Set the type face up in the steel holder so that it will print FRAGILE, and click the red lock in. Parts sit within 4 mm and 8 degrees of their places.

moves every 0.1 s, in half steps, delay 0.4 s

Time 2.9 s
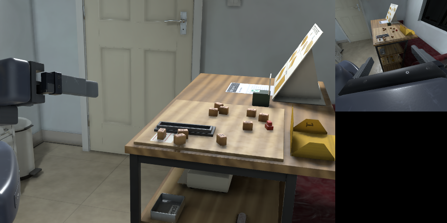C516 R466537389549530582587477456110e417453390

hold
B503499504
B512497516
B525495532
B537494546
B546493558
B551492566
B554491571
B554491570
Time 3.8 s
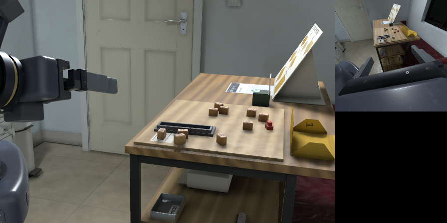C516 R474537395544529585589476462110e423453392

B553492567
B547493560
B537494549
B527495536
B515497519
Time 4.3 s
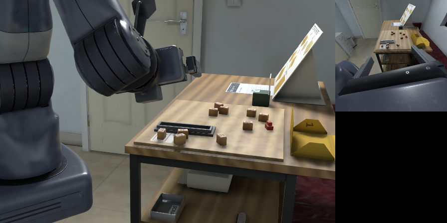C516 R507537427519529594596477488110e460453411

hold
hold
hold
hold
hold
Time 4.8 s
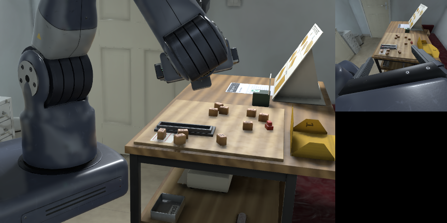C516 R517537443508530595597477499110e472453421

R505500509496500498460
R512500521492500497460
R525506549486498495460
R538516578481498494460
R539538605480498500460
R534564622481500508460
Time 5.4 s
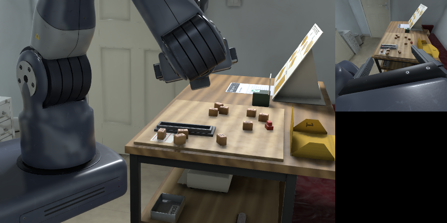C516 R517537443508531595597476499100e471453423

R523586629482500516500
R505596627482500522500
R488598617478502522500
R475596608474502517500
R467584589476502514500
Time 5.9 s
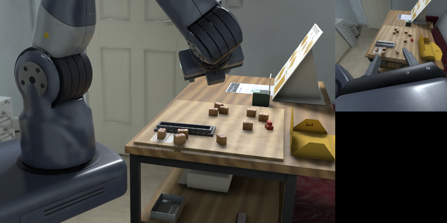C516 R526547469506547588597478506055e477453433

R462574573477502512500
R467556549481502508500
R475538532487500505500
R484522516492500503500
R493510507
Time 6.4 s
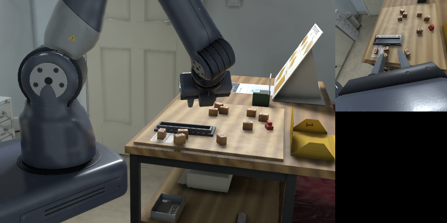C516 R522570496497563578600495508038e488457445

hold
hold
hold
hold
hold
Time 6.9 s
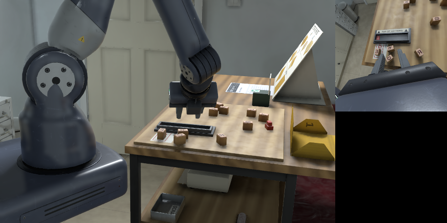C516 R516580504494571570600500508038e491459453

R498498498
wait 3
R497510506500498500500
R495522512498496500500
R492538523498496500500
R491548533498494500500
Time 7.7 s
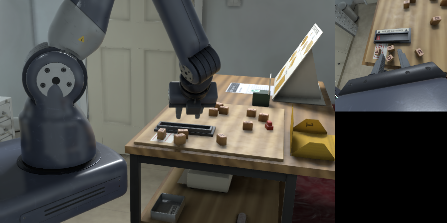C516 R516579504494571570600500508038e491459453

R492550539
R494542540
R495526528
R499512514
R500504504
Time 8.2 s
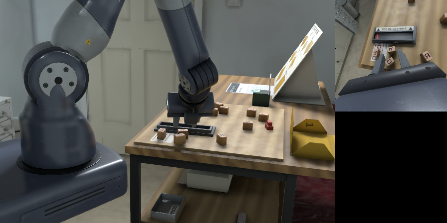C516 R514590511491572569599500512038e499466461

hold
hold
hold
R500498500500500500462
hold
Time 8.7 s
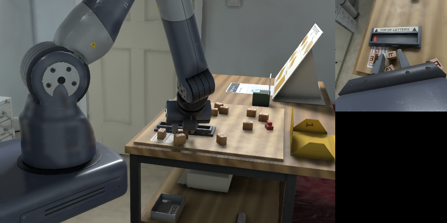C516 R514594515492572569599500512038e502469466

hold
hold
R498496498
R498488498
R500472498502500498500
R500452500503502494500
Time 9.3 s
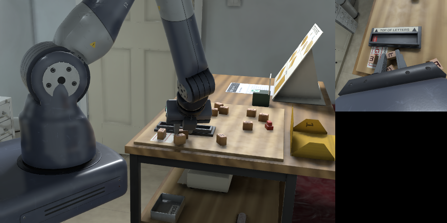C516 R514594515492572569599500512027e502469466

R500446502499510494500
R502452504492520495500
R505466509486534499500
R507482513480548502500
R509494513479556506500
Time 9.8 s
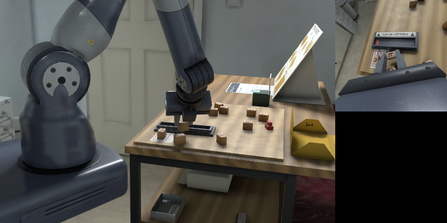C516 R514586515495572570599498510027e497465463

R509498515483560506500
R509500515486562503500
R509500513490564501500
R509500513492564499500
R507500511496562498500
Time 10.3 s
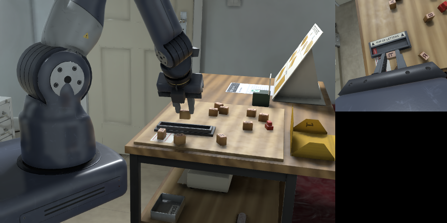C516 R516581518519582555596498471027e479456463

R509498513501562494500
R509498513503568490500
R509500513503570488500
R509502513505570486500
R509504509508566483500
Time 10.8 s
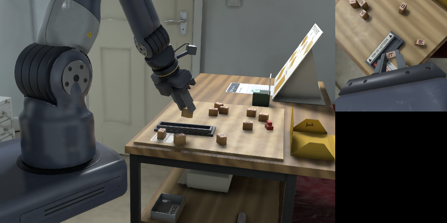C516 R518581522547584527558494419027e470457473

R507506509508558481500
R505506507508550483500
R506506505505536488500
R504506502503524492500
R502504500503512494500
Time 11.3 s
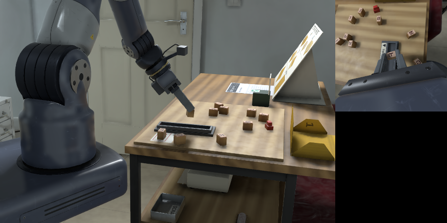C516 R520581526565576498504494400027e468462485

R502502498502506498500
R500500498500502500500
hold
hold
hold
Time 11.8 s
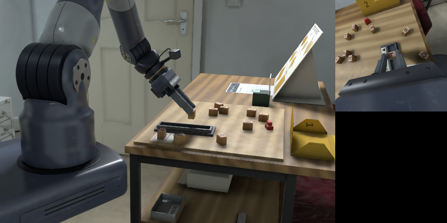C516 R521583527569571484478499403027e468469495

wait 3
R504500496
R511504495
R523508492
R533512491502502500500
R539514490
R539516490
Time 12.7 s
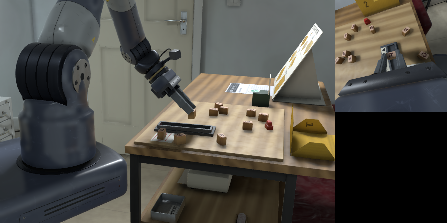C516 R522583527569570483478499403027e468469495

R525516491
R513516495
R504516498
R502516498
R502512496
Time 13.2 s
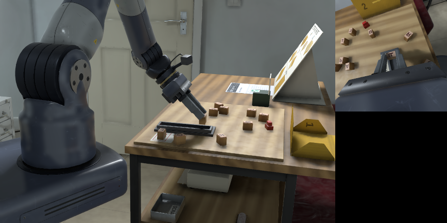C516 R530587525569571483477499403027e473471496

R504510496
R504506496
R504504496
hold
R504504496
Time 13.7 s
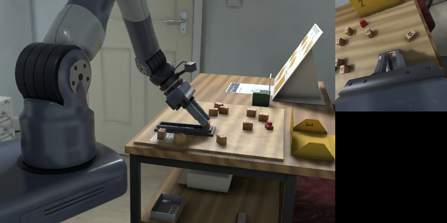C516 R532591525569571483477500403027e476475499

hold
hold
R504504496500500500510
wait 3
R500494498
R500490498
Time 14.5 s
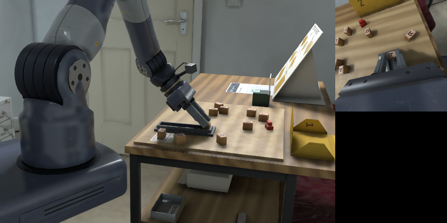C516 R532592524569571483477499403037e477475499

R500480498
R498468498502498498500
R499464492504494496500
R498470484503488494500
R501480474499482492500
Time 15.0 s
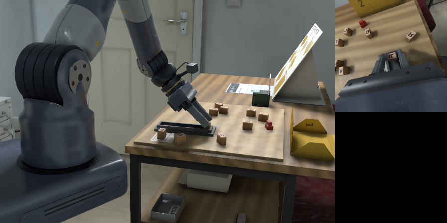C516 R533590524569571483477499403037e476474498

R499490468495474491500
R500496464495472493500
R498498462496472496500
R498500462498474498500
R498500462498476500500
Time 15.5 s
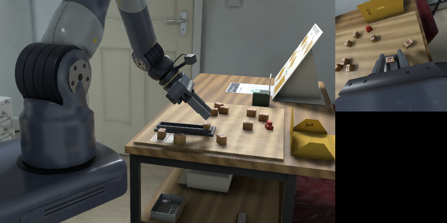C516 R532584520574567493491500400037e474468491

R500500462500478502500
R500500464500480504500
R499502468500482504500
R499506472502486504500
R498508476499490506500
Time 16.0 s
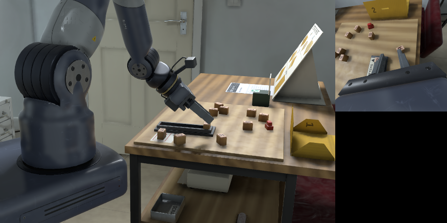C516 R532584510575566510515499401037e476464484

R498510480499494506500
R499508488500496504500
hold
R500502498
hold
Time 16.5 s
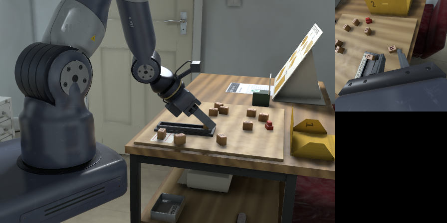C516 R532586503570569519527500404037e480462478

hold
R500498498
hold
R504504500500498500500
R514514505
R527524509
R539532512
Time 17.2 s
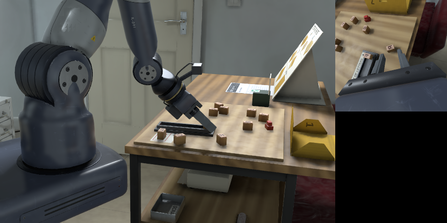C516 R532586502569570519527500404037e481462478

R535528510
R524518504
R510508501
hold
hold
